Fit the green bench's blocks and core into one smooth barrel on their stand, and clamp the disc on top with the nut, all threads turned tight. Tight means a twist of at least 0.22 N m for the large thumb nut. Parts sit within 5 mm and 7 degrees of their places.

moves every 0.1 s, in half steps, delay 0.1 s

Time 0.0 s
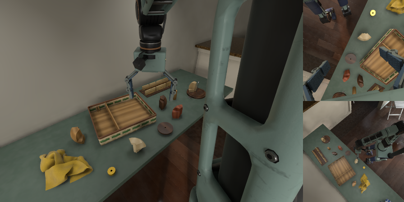C536 R497576356499600500401499512138e517481273

hold
B501499501
B502497503
B505494505
B507490508
B510487511
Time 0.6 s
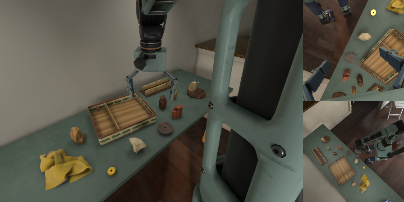C536 R498576357499600500401499511138e519481274

B512484514
B514481516
B516478518
B518475520
B520474522
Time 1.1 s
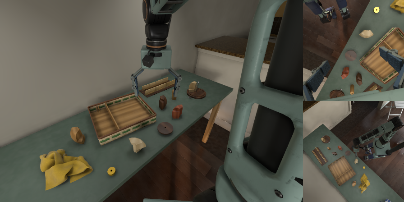C536 R503576362499600500400499504138e529481281

B522471525
B523469526
B524467528
B526466529
B527465531
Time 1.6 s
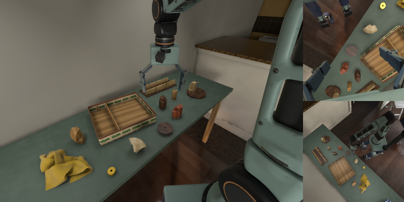C536 R510576371500600500400500494138e544481293

B528464531
B529463532
B529462532
B529462533
B529462532
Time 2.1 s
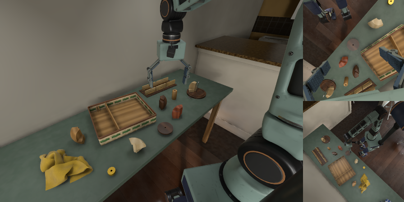C536 R516576382500600500401500483138e557481306

B529462532
B528463531
B527464531
B527465531
B526466529
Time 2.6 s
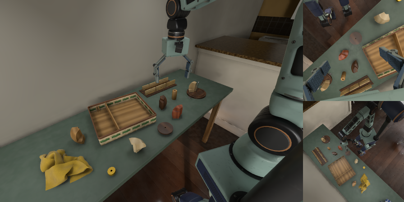C536 R522576395500600500405499470138e575481328

B525468527
B523470526
B522472525
B520473523
B518476520
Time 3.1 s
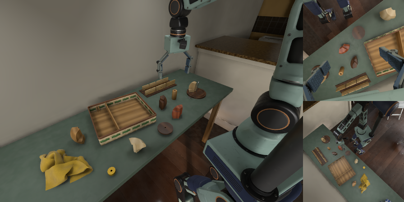C536 R525576405500600500408499462138e583481341

B515479517
B513482515
B511485513
B510487511
B507490508
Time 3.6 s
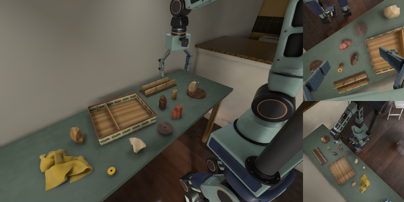C536 R527576412500600500410499456138e589481353

B504494505
B502497503
hold
hold
hold
R504524502500516500460
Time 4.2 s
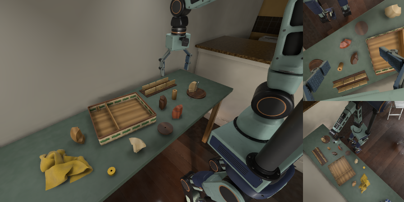C536 R527576413499600500411499455138e590481355

R509552507500536500460
R513576511500552500460
R515590511500562500460
R517596511500566500460
R519598511502568500467
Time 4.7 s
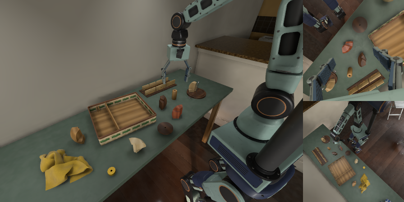C536 R530594415500600499400500496098e584483360

R517598511502568500500
R517596511502568500500
R517596511500566502500
R515592509500560502500
R511576507502544500500
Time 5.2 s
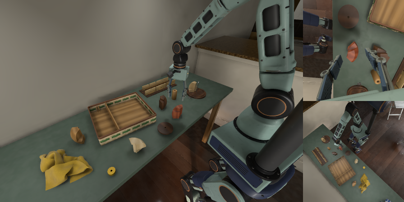C536 R535621418500600499418500557072e572489370

R506556506502528500500
R502526502
R502508500
hold
R500498500500500500500
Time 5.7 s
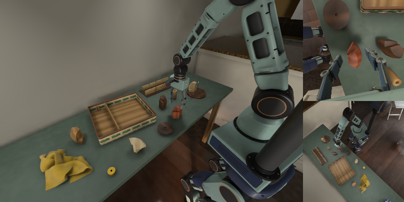C536 R537631419500600500429500571072e568492374

hold
R500504500
R500526500
R502548500500502500500
R502558500
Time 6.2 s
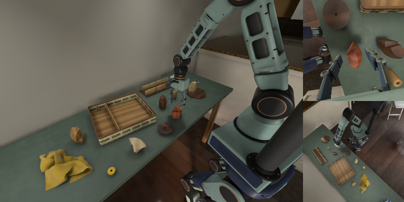C536 R537634419500600500430500571072e567493375

R502556500
R500546500
R500530500500500500479
R500514500
R500504500
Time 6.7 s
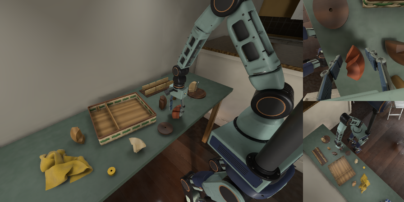C536 R537647419500600500430500572068e560500383

hold
hold
hold
R500500500500500502497
hold
hold
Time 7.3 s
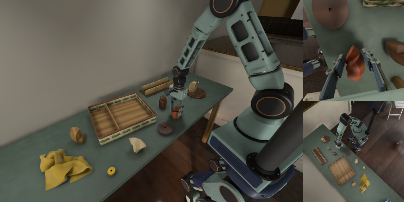C536 R537647419500600500430500572053e561500383

hold
hold
hold
R500476502
R500448502
R502420498
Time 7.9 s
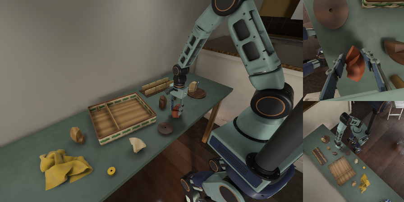C536 R537642419499600500430500572053e563497380

R502400500
R504390504500496498500
R513394515500490498500
R535424544500474498500
R557458574500456500500
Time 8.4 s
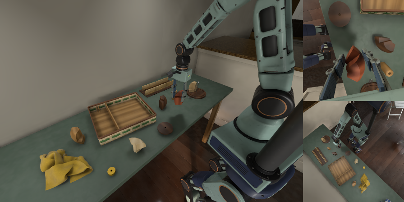C536 R539617421500600500426499567053e575487368

R569486591500448500500
R571496595500444498500
R573500595500442498500
R573500593500444500500
R573500591502444500500
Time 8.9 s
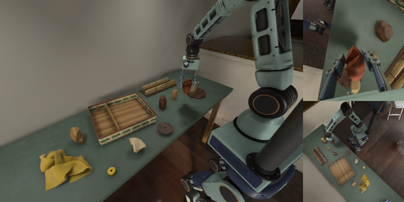C536 R559614449499600499402500518053e581491382

R573498593502444498500
R569498593502444500500
R569502591502446500500
R562518578502452500500
R546532561502462500500
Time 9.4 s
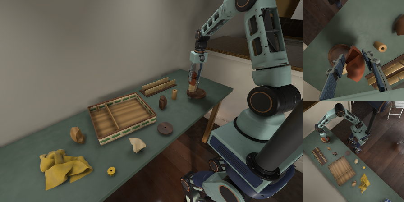C536 R578615474499600499405499468053e589500399

R527538534502478498500
R509534511
R498520500502498500500
hold
hold
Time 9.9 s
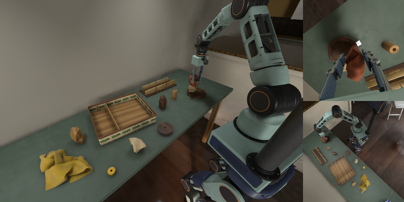C536 R581623479500600500409500458053e590504405

hold
hold
hold
R500516502500504500500
R500534502
R502548504500502500500
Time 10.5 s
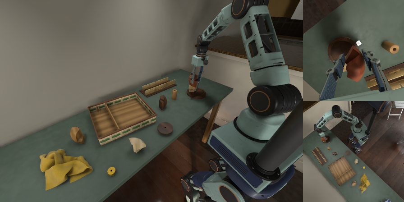C536 R581625479500600500408500460053e590506407

R504554504
R508550505
R511542507
R513532507
R513522507
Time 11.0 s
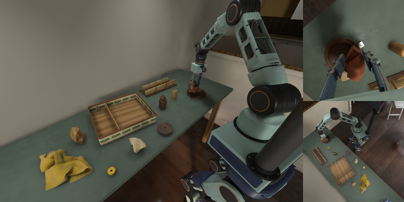C536 R583638480500600500408500460053e590512413

R508516505
R504512504
R502510502
R500510502
R500508500
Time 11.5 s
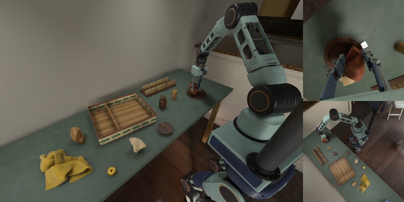C536 R585642481500600500408500461053e590515415

R500508500
hold
hold
hold
R500500500500500500505
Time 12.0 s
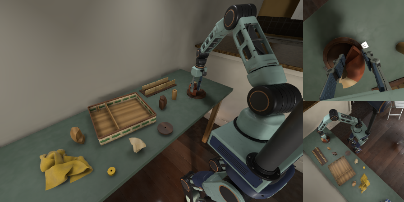C536 R585644481500600500408500461053e590515415

hold
hold
R500500500
R500494500
R500464498
R502432496
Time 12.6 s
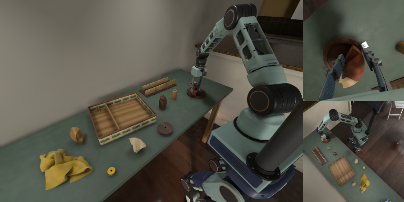C536 R585643481500600500408500461058e590514414

R503410492
R499410486500502500514
R468442474500510500500
R433480463498520500500
R407500455498528500500
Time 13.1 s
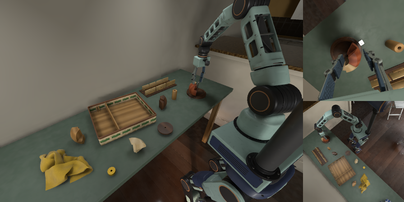C536 R580623477500600501406500465071e588503403

R394500447500532500500
R392498444500532500500
R390498444500532500500
R390498444498534500500
R390496444498534500500
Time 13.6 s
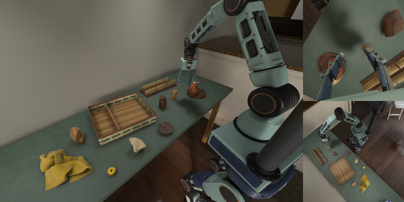C536 R552623462500600501400500495072e574500393

R390498444500534500500
R392500448500532502500
R396512449500530502500
R413526456500526500500
R442540470500518500500
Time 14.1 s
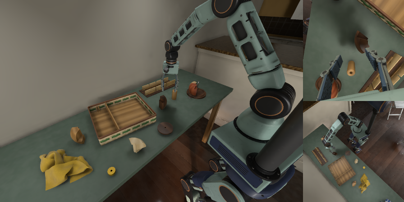C536 R523624446500600500403500525072e559502386

R471546486500510502500
R492532497
hold
R500500500
hold
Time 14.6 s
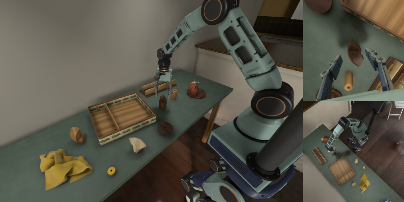C536 R517632443500600500405500532072e556505387

R500504500
R500524500
R500548500
R500562500
R500560500
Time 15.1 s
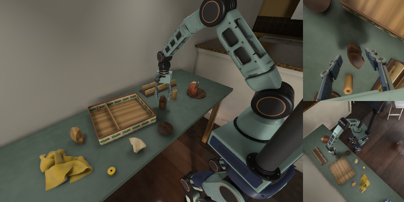C536 R517639443500600500405500532072e553510390

R498546500
R498532500500498502478
R500516500
R500506500500500500500
R500500500
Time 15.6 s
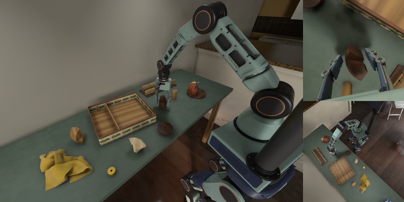C536 R517648443500600500405500531060e551514393

hold
hold
hold
hold
R500472500
R500442500
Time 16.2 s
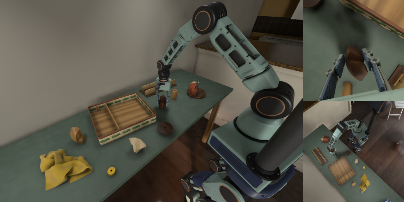C536 R517647443500600500405500531053e552513392

R502410500
R504392500
R510382505500496500500
R527392514500488498500
R561428538498474498500
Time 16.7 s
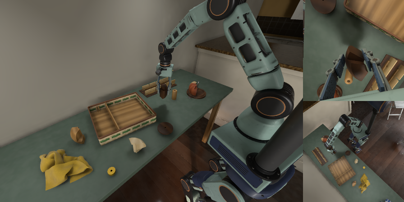C536 R519618445500600501404499527053e561499383

R590470556498462500500
R607494567498456500500
R609498566500454500500
R605500565502456500500
R607500567502456498500
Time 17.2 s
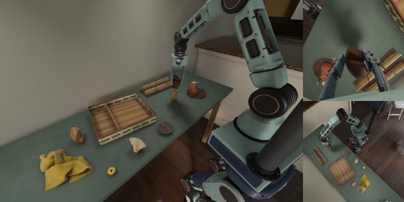C536 R544614460499600500400499492053e573498390

R607500567500454498500
R607500565500454498500
R605500565502454500500
R607500565502454500500
R607500565500454500500
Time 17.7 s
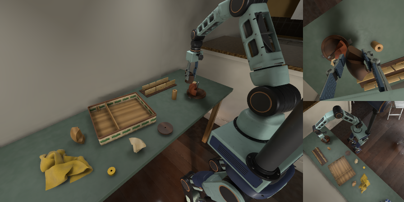C536 R575615481499600500415499447053e589503404

R607500565500456498500
R605500565502456500500
R601506563502456500500
R578530549502466500500
R550558532502478498500
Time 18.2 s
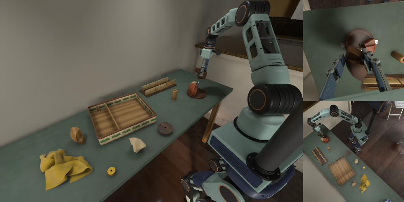C536 R602618498499600499442499418053e603515416

R523574516502488498500
R506576506
R498562500
R496544498
R498520498
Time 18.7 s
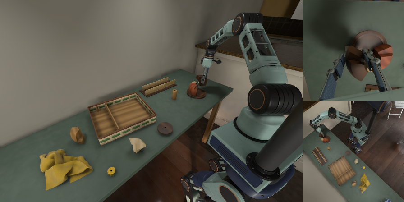C536 R605635500500600500447500415053e605524422

R500506500
hold
R500498500
R498500498
R494512494500498502500
